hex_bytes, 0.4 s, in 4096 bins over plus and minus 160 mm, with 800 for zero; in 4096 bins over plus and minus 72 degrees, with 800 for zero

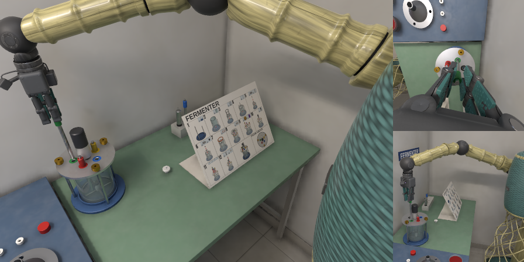R -442 414 653, 0 100 1, -39 -1 92, 17. Base. Camera 784, -1 59 80, 100 2 0

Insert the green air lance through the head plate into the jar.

7EE8058B4815802800FFF800800800
